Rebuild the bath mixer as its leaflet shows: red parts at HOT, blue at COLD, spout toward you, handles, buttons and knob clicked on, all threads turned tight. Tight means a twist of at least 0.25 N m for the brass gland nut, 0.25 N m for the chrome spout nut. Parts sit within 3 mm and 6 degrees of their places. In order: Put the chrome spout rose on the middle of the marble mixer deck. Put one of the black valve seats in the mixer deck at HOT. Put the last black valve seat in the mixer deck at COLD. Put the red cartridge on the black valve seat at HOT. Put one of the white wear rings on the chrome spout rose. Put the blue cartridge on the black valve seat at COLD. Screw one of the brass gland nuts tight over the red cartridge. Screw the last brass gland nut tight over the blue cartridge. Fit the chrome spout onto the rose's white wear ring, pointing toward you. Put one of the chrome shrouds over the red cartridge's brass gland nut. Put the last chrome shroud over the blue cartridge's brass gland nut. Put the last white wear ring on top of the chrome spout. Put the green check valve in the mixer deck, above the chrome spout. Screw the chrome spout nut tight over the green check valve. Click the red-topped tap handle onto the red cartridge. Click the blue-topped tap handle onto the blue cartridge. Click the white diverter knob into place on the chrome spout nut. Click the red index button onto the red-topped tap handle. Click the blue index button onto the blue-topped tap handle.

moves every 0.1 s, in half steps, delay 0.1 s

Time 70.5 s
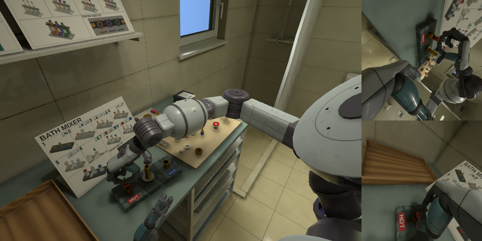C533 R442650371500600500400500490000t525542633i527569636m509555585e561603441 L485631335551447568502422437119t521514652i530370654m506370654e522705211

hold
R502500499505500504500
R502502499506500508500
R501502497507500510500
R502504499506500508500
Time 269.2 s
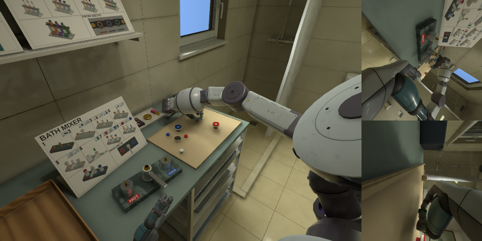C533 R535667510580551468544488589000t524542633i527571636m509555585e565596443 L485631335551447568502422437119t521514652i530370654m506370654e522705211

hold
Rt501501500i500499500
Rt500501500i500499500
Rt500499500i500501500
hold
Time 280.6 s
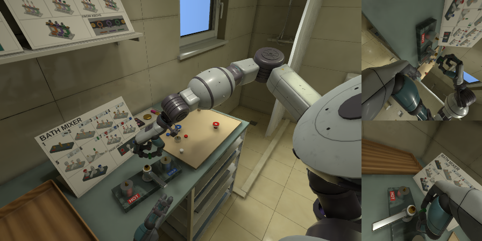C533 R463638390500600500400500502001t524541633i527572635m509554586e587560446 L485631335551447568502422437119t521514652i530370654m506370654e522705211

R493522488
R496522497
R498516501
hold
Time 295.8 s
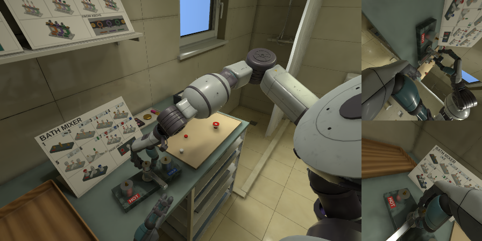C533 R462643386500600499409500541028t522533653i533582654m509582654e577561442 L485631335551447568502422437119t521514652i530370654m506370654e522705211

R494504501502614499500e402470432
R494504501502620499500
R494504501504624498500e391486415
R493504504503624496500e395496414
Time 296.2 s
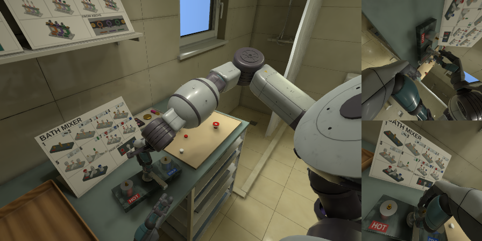C533 R461643387499600498467501595028t520533653i533581654m509582654e558558429 L485631335551447567502422437119t521514652i530370654m506370654e522705211

R493504504503624496500e404498413
R493504504503624496500e416512425
R494504506503624496500e430522438
R496502505503598496500e450518454
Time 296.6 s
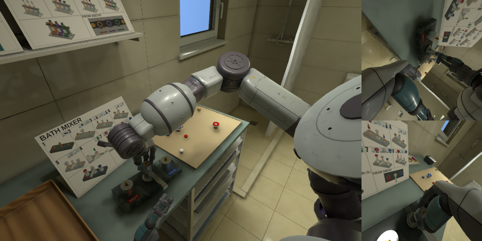C533 R461643387499600499551502586028t518533653i533581654m509583654e542559415 L485631335551447567502422437119t521514652i530370654m506370654e522705211

R495502503503552496500t506515497i500496499
hold
hold
hold
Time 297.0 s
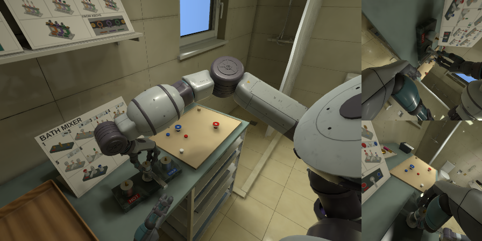C533 R461643387500600500569500572028t519534653i534581654m509584655e539560412 L485631335551447568502422437119t521514652i530370654m506370654e522705211

R497502504500496500500t503507499i499497499m500496499e499490494
R499502503501492502500t499500500i499500500m500499500e504482495
R498502501501488502500t500499500i500501500m500501500e504482495
R498502501500482500500
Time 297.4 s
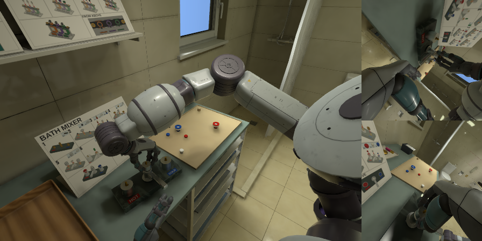C533 R461643387500600500566500575031t518532653i533582654m509584655e539558411 L485631335551447568502422437119t521514652i530370654m506370654e522705211

R498504501500464500500t500499500i500501500m500501500
R499502498500440500500i500502500m500501500e528478519
R501500497498412501500t500495500i500505500m500505500
R503498496498392501500t502494500i500506500m500506500e561470547
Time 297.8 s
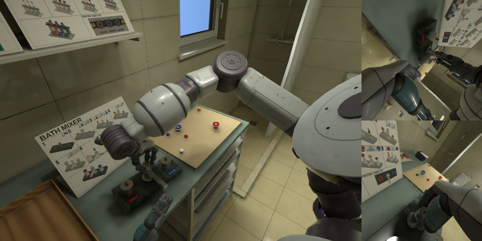C533 R460644387501600500531500595035t518530653i533584654m509587655e544554415 L485631335551447568502422437119t521514652i530370654m506370654e522705211

R505498497498382501500t502496500m500503500e577508579
R505498497499380503500t502499500e590538599
R505502502498382501500t502500500
R505502502496382502500e606530588
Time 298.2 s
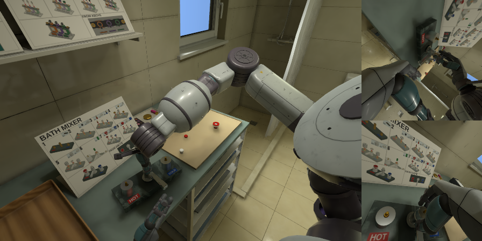C533 R461644386502600501451500587042t520526653i533589654m509590655e561558431 L485631335551447568502422437119t521514652i530370654m506370654e522705211

R504498500496388502500t501500500
R504498500496396502500e591534564
R504500503496406502500e578536553
R502500504495418503500
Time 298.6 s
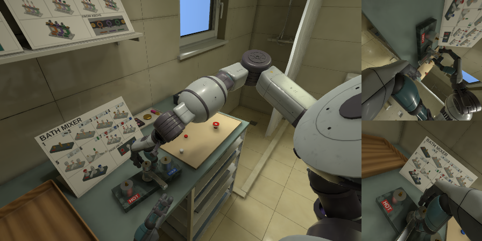C533 R462644386502600502405501531042t521526653i533589654m509590655e578563443 L485631335551447568503422437119t521514652i530370654m506370654e522705211

R502500504495424503500e549534533
R502500504496428502500
R501500502496432500500
R499500503496434500500
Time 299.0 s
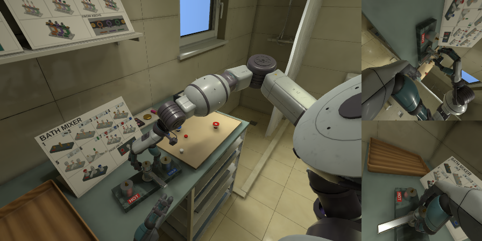C533 R462643387500600502402501480042t521526653i533589654m509590655e585570448 L485631335551447568502422437119t521514652i530370654m506370654e522705211

R499500503496434500500e500556513 Le499500498
R500500504497432499500
R502500504497430499500
R501502502497428499500e468572499
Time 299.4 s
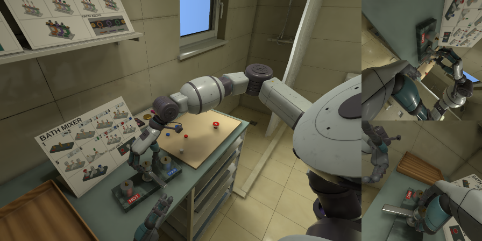C533 R462643387499600501423500437042t521526653i533589654m509590655e584582451 L485631335551447568502422437119t521514652i530370654m506370654e522705211

R499502503496422497500
R499500503498412496500e432554475
R498500501498402496500
R498500501499392498500e402528448
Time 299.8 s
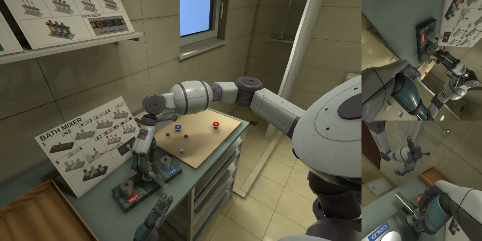C533 R462643388499600501472500404042t521526653i533589654m509590655e572594447 L485631335551447568502422437119t521514652i530370654m506370654e522705211

R498502501501386497500
R496498500501384497500e390488425
R497500499502384495500m500499499e394482421
R496498500503386496500e406476421
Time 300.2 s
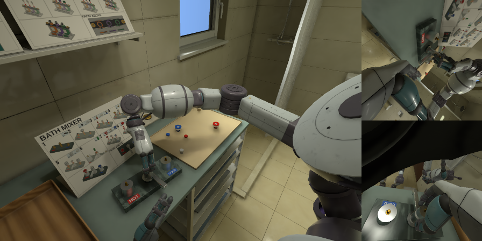C533 R462643389498600499550500414042t521526653i533589654m509590655e552595434 L485631335551447568502422437119t521514652i530370654m506370654e522705211

R497500499503388496500e419476425
R497496499503422496500
R499498498503464496500
R503502501504492498500
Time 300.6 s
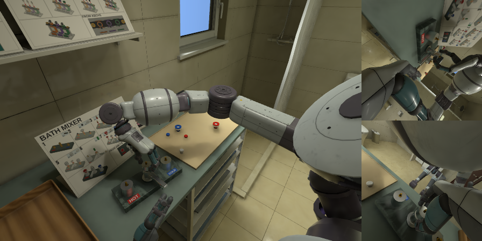C533 R462643388500600499588500453042t521527653i533589654m509590654e541592424 L485631335551447567502422437119t521514652i530370654m506370654e522704211

R501500502
Rt500501500
R499500498502502499500t500505500i500496500m500496500e502486499
R501500497500504500500e503480501
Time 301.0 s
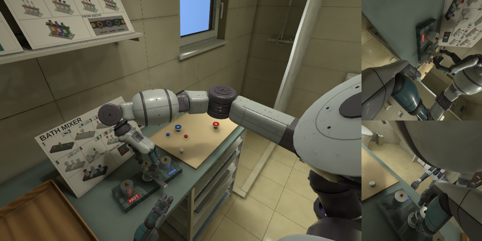C533 R462644389500600500588500453041t521528653i533588654m509589654e541591424 L485631335551447568502422437119t521514652i530370654m506370654e522705211

R502500499500506500500t500505500i500496500m500496500e504486503
R502498499500506500500t500505500i500496500m500501500e504494503
R500502500500506500500t500504500i500496500m500501500
R500500500500506500500t500504500i500496500
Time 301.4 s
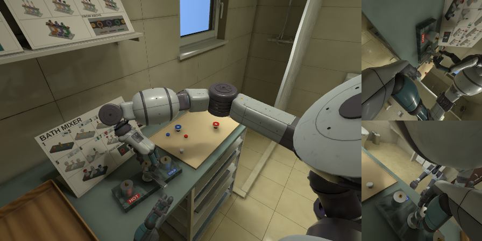C533 R462643388500600500586500449031t522533654i533583654m509588654e541589424 L485631335551447568502422437119t521514652i530370654m506370654e522704211

R500500500500506500500t500499500i500495500
R500500500500508500500i500496500
R502500499500520500500t500501500i500501500
R503500501500534500500t500507498i500499499m500498499
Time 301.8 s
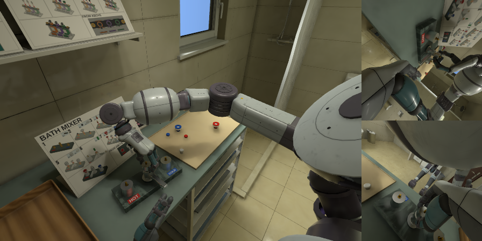C533 R462644388500600501582500443031t521532654i534580655m509588654e543590426 L485631335551447568502422437119t521514652i530370654m506370654e522705211

R501500502498564501500t501510498i500498499m500496499e541500539
R502500499498598501500t501511498i499496499
R504500500498618501500t501511498i499495499m500495499e596500578
R504500498498622501500t501512497i499493498m500493498e610490577
